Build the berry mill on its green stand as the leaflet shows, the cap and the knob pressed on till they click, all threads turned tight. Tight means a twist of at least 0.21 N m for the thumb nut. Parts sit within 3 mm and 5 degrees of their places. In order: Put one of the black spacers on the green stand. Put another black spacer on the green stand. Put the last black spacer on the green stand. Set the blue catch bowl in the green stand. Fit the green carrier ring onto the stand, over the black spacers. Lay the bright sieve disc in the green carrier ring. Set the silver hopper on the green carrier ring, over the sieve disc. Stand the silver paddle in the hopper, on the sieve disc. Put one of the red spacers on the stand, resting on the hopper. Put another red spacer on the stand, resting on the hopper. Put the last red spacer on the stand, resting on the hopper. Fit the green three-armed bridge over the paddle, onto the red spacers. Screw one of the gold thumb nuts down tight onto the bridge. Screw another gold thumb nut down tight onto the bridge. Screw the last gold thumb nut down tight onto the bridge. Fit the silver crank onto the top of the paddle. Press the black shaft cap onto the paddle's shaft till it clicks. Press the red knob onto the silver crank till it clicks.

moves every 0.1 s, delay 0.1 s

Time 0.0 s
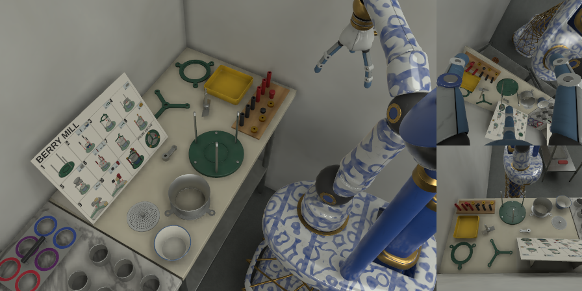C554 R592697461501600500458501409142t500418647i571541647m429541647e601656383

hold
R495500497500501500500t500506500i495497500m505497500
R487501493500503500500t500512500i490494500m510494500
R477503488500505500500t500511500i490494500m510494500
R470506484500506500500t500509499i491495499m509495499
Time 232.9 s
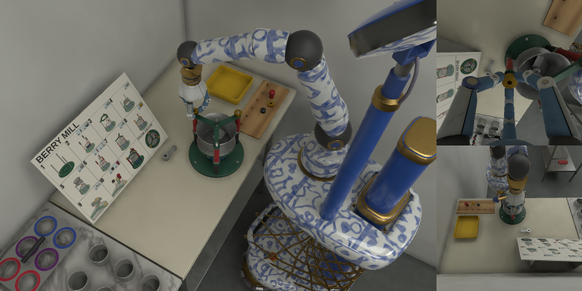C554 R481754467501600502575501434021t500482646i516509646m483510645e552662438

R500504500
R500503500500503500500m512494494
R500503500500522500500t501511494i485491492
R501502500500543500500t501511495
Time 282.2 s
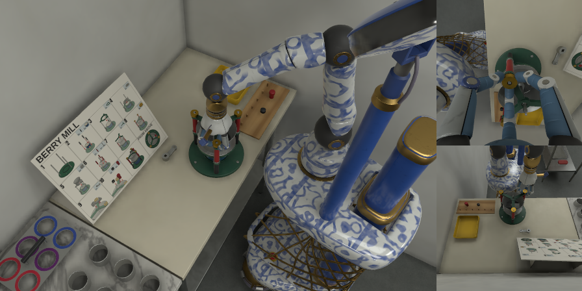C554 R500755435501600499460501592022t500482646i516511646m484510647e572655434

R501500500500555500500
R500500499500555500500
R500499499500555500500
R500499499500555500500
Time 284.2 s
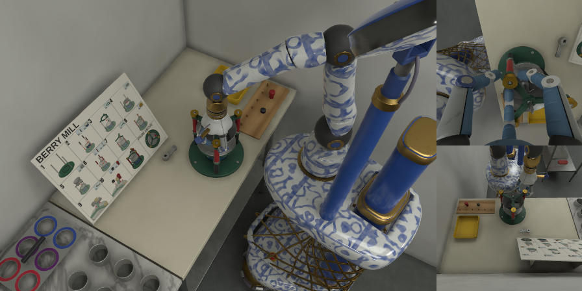C554 R500755435501600500440501580035t500475647i522513646m478513646e572655434

R500500500500445500500
R500500500500445500500
R500499500500445500500
R500499501500445499500
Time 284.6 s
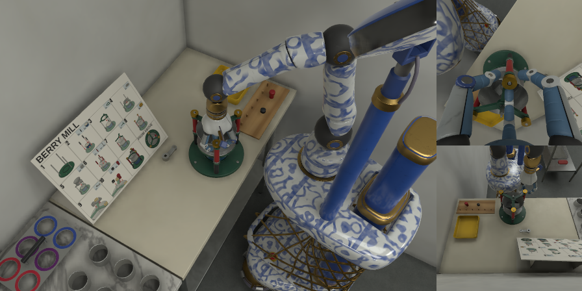C554 R500755435501600500400501500035t500475647i522513646m478513646e572655435

R500500501500445499500
R500500500500445500500
R500500500500445500500
R500500500500445500500
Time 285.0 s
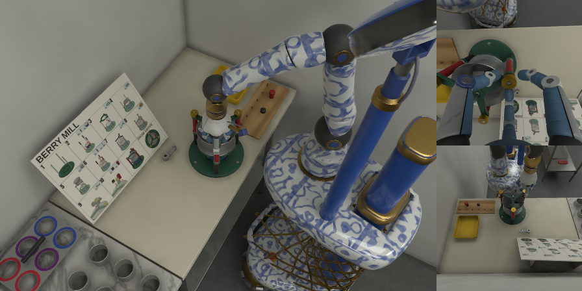C554 R500755435501600501424501435035t500475647i522513646m478513646e572655435

R500500500500445500500
R500499500500445500500
R500499500500445500500
R500500500500445500500
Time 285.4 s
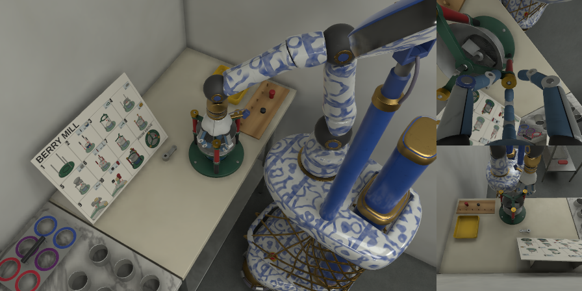C554 R500755435500600501506501400035t500475647i522513646m478513646e573655435

R500500500500445500500t500503500i498498500m502499500
R500500500500445500500t500505500i496497500m504498500
R500500500500445500500t500505500
R500500500500445500500t500505500i496498500m504498500
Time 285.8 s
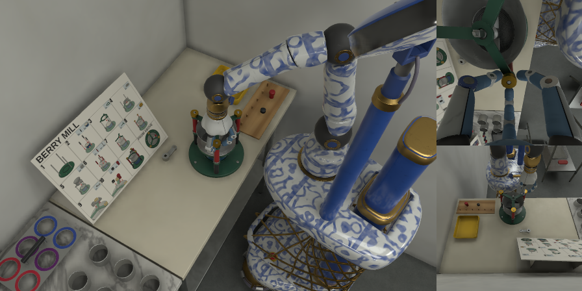C554 R500755435499600501570501428027t500479647i519511646m481511646e573655436

R500500500500449500500t500505500i496498500m504498500
R500500500500468500500t500500499i500499500
R501500499500488500500t500502499i499499499m500499500
R501500499t500506497i494496497m505497497
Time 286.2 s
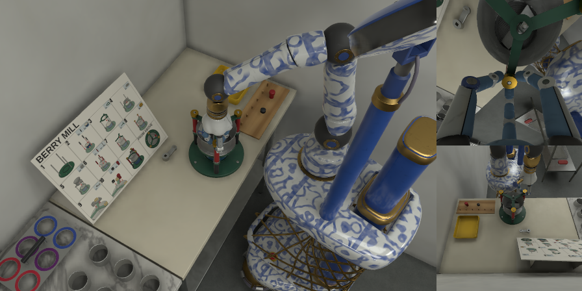C554 R500755435499600500595501470025t500479647i518511647m483510647e573655436

Rt500511496i488494495m510495495
R500500500500500500500t500514494i486492493m513493493
hold
Rt500512495
hold
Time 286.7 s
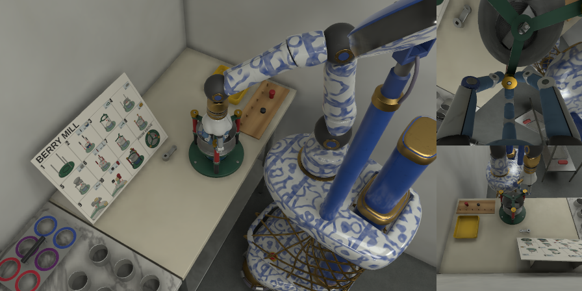C554 R499755435499600500595501470021t500481646i516510646m484509646e573655436

hold
R501499499500523500500
R501499499500545500500
R501499500500554500500
R501499500500555500500
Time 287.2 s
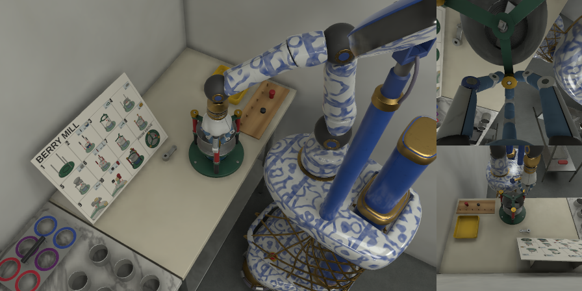C554 R500755435499600501568501427021t500481647i517509646m484510646e573655436

R501499500500556500500
R501499500500555500500
R501499500500555500500
R501499500500556500500i486495494m511492494
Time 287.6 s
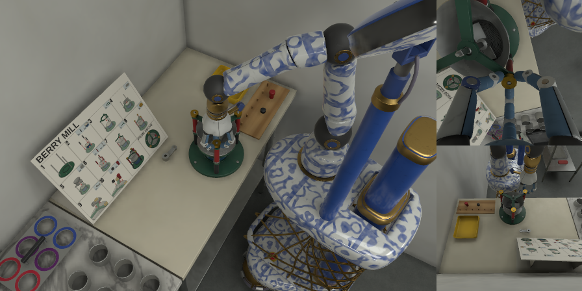C554 R500755435500600501483501402021t500482647i516509646m484510646e573655435

R501499500500556500500
R500499499500554500500
R500499499500554500500
R500499500500555500500
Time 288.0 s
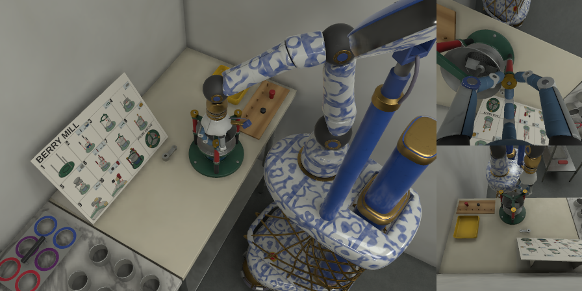C554 R500755435501600501423502436021t500482647i515510646m483509646e572655435

R500499500500555500500
R500499500500556500500
R501499500500555501500i487493493m513491493
R501499500500555501500
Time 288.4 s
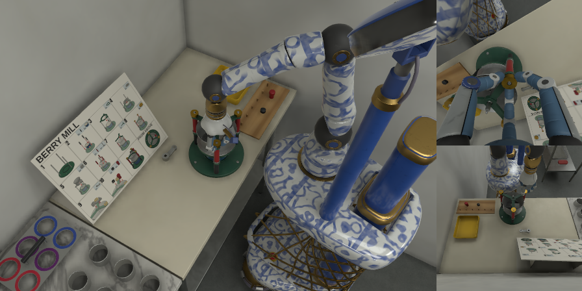C554 R500755435502600500401501513021t500482646i516510646m483510646e572655435

R501499500500555500500
R500500500500555500500
R500499500500555500500
R501499500500556500500
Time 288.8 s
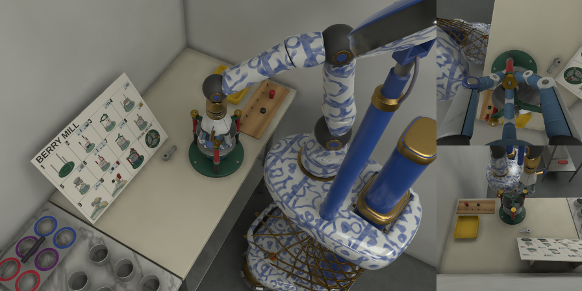C554 R500755435501600499450501587021t500482646i516510646m483510646e572655435

R501500500500555500500
R501499500500555500500
R501499500500555500500
R501500500500555500500
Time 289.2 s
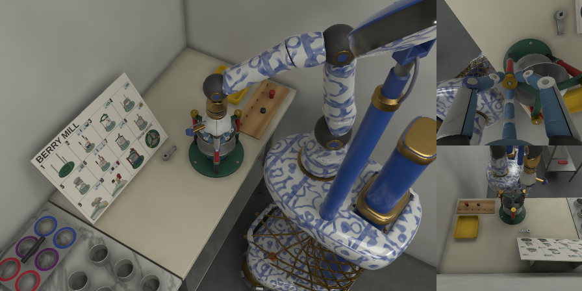C554 R499755435500600499528501596021t500482646i516510646m484510646e572655435

R501499500500555500500
R501499500500555500500
R501500500500555500500
R501499499500551500500t500508496i489495495m509493495
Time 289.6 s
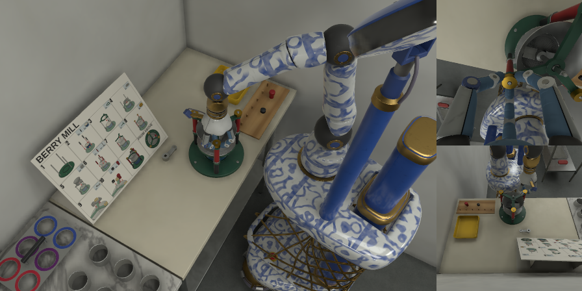C554 R499756435499600499584501554021t500482647i516510646m484510646e573655435

R501499499500533500500t500503499i496498499m503497499
R501500499500509500500t500499500i500501500m499500500
R501500499500480500500t500499500i501501500m499501500
R501500499500457499500t500499500i501501500m498501500
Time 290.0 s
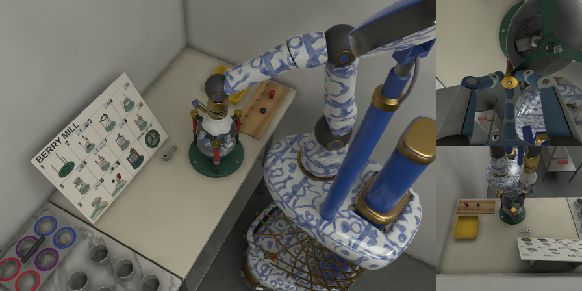C554 R499755435499600499592501539025t500480647i518511647m483510646e573655434

R501500500500447500500t500498500i502501500m498501500
R500500500500445500500t500495499i504502499m496502500
R500500500500445500500i504502499
R500500500500444500500
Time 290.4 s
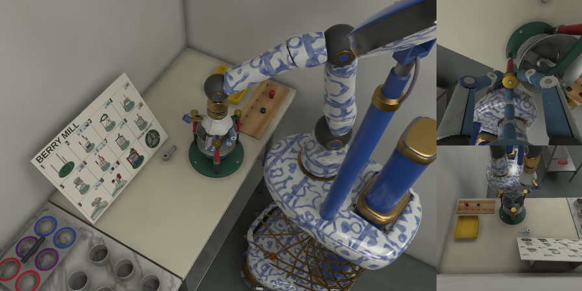C554 R500756435500600499526501597034t500475646i522513646m479512646e573655435

R500499501500444500500t500499500i501500500m498501500
R500499501500445500500
R500500500500445500500
R500500500500445500500
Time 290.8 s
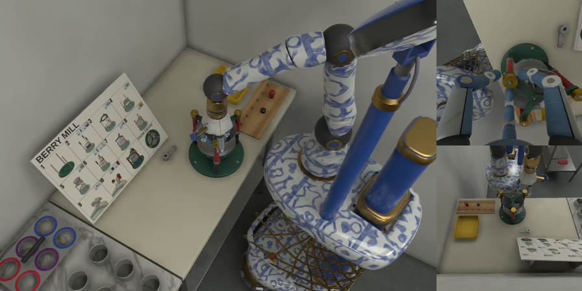C554 R500755435501600499456501590035t500475646i523513646m478513646e572655435

R500500500500445500500
R500500500499445500500
R500500500500445500500
R500499500500445500500
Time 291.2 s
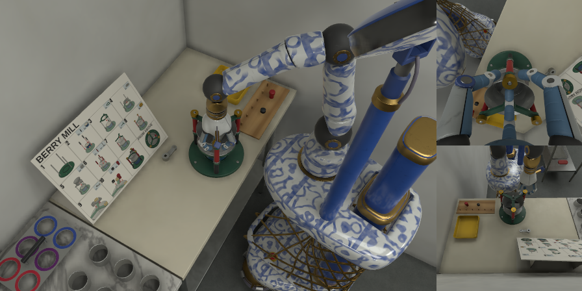C554 R500756435501600500404501529035t500475646i523513646m478513646e572655435

R500499500500445500500
R500500501500445500500
R500500501500445500500
R500500500500445500500
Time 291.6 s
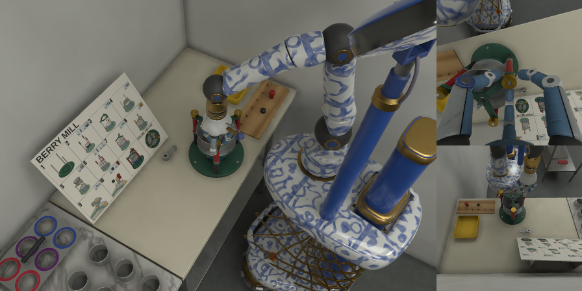C554 R500755435501600500413501450035t500475646i523513646m478513646e572655436

R500500500500445500500
R500500500500445500500
R500499500500444500500
R500499500500445500500
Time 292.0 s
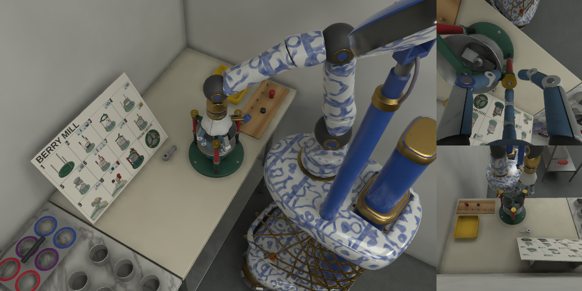C554 R500755435500600501487501401035t500475646i523513646m478513646e572655436

R500500500500445500500
R500500500500445500500t500502500i498499500m501499500
R500500500500444500500t500504500i496498500m503498500
R500500500500445500500t500504500
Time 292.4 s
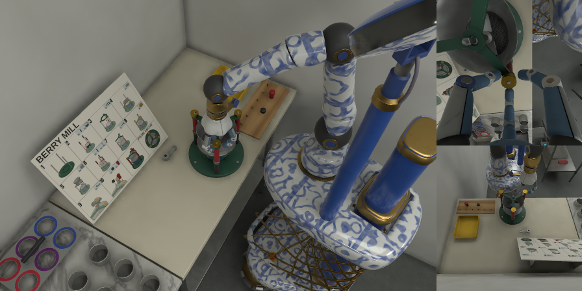C554 R500755435500600500564500423031t500477646i520512646m479512646e573655436

R500500500500445501500t500504500i496498500m503498500
R500500500500449501500t500504500i496498500m503498500
R501500500500468500500t500504500i496497500m503498500
R501500500500488500500t500499500i500499500m503498500
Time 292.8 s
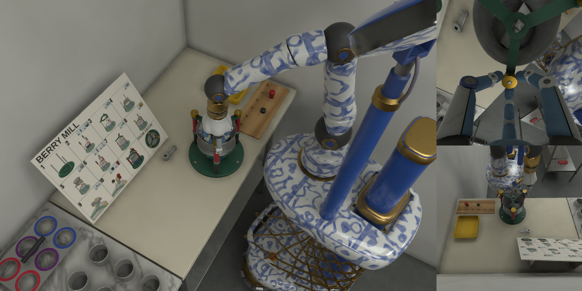C554 R500755435499600500595501470025t500480647i517511647m482510646e573655436

Ri501500500m504498501
Rt500504498i496497498m502499499
Rt500509497i491494496m506497497
Rt500510497m507497496
Rt500509497i490494496m508496496
hold
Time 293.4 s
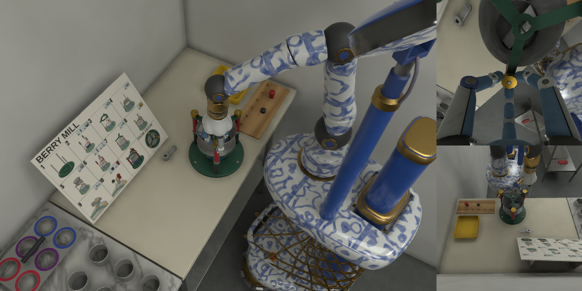C554 R500755435499600500596501472022t500480647i516510647m484509646e573655436

Rm508495496
Ri490494495
hold
R500499500500504500500t500509496i490493495m509495495
R500499500500523500500t500510496
R500500500500543500500i489493494
R500500500500553500500i488492494m510494495
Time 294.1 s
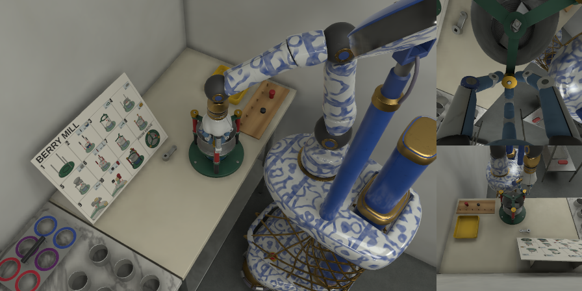C554 R499756435499600501582501442022t500481647i516510647m484509646e573655436

R501499500500554500500t500511495i487491493m512493494
R501499500500555500500t500512495
R501500500500556499500
R501500500500556500500
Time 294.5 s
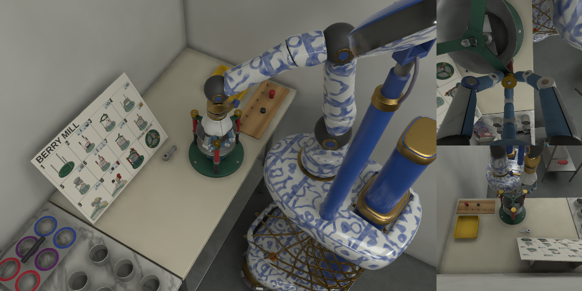C554 R500756435500600501515501401021t500481647i516509646m484509646e572655436

R501499500500555500500
R501499500500555500500
R501500500500555500500
R501499500500555500500
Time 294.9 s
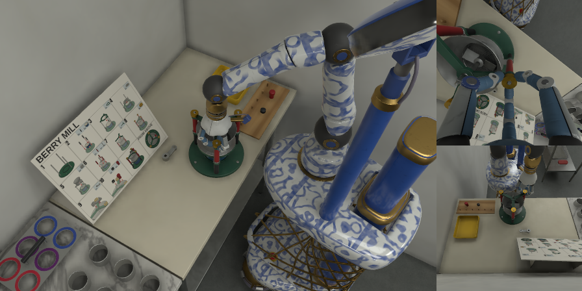C554 R500756435501600501438502422021t500481647i516510646m484509646e572655436

R501499499500555500500
R501500499500555500500
R501499499500555500500
R501499499500555500500
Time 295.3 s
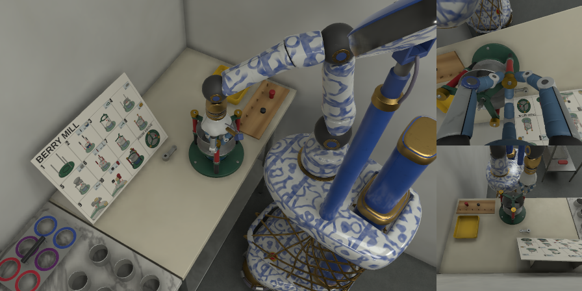C554 R500756435502600501400502491021t500481646i516510646m484509646e572655436

R501500499500555501500
R501499499500555501500
R500499499499555500500
R500500499499556500500
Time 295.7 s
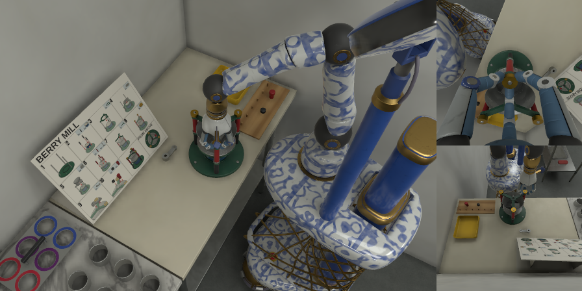C554 R500756435501600499425501567021t500482646i516510647m484510646e572655436

R500499499500555500500t500510496i487489493m512491493
R500499499500555500500
R500500499500555500500
R500500499500555500500
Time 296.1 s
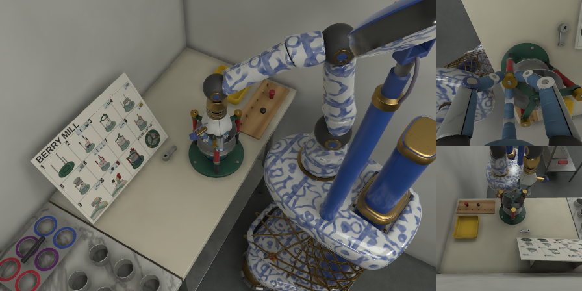C554 R500756435500600499498501600021t500482647i517510647m484509646e572655435

R500499499500555500500
R500499499500555500500
R500500500500556500500
R500500500500556500500t500510495i484495492
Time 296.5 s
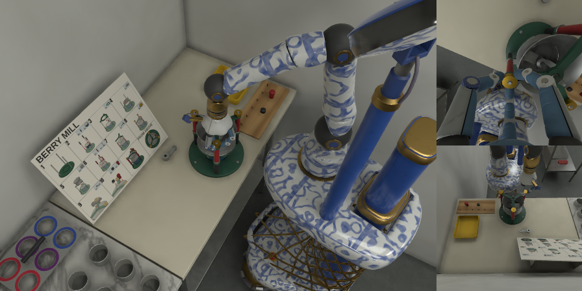C554 R500756435499600499571501570021t500481647i518506647m485510646e573655435

R500500500500551500500t500508496i488496494m508493495
R500500500500533500500t500503499i496499499m503498499
R501499500500509499500t500499500i501500500m500501500
R501499500500480499500t500499500i502500500m499501500
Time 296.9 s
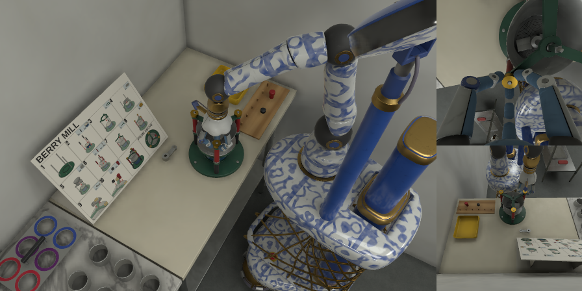C554 R500756435499600500596501530024t500480647i519507647m484510646e573655435

R500500500500457500500t500499500i502501500m499501500
R500500500500447501500t500498500i502501500m498502500
R500500500500445500500t500495500i504502500m495503500
R500500500500444500500i503504500m496502500
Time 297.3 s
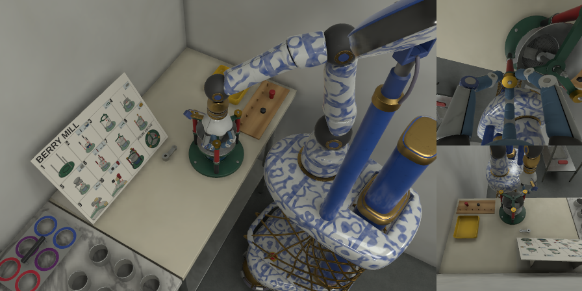C554 R500756435500600499553501585030t500477647i522509647m481512646e573655435

R500500500500445500500i501504500m497501500
R500500500500445500500
R500500500500445500500e499500497
R500500500500445500500
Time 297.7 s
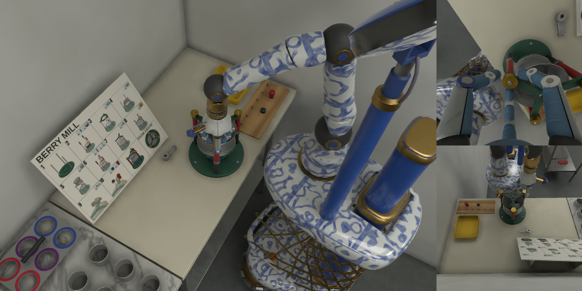C554 R500756435500600499475501597035t500475647i523513647m478513646e572655435

R500499500500444500500
R500499501500445500500
R500500500500445500500
R501500500500445499500
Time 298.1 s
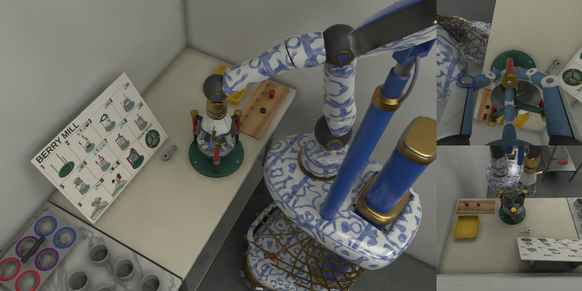C554 R500756435501600500408501538035t500474647i523513647m478513646e572655435

R500500500500445499500
R500500500500445500500
R500500501500445500500
R500499501500445500500
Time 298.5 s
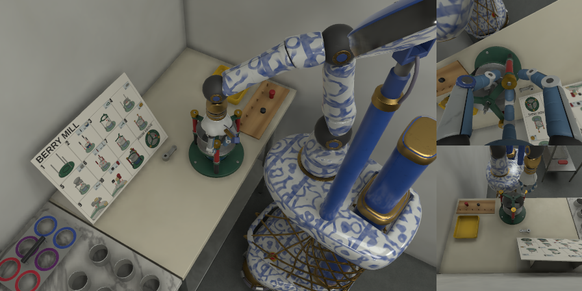C554 R500756435501600501409501459035t500474647i523513647m478513646e572655435

R500500500500445500500
R500500500500445500500
R500500500500445500500
R500500500500445500500
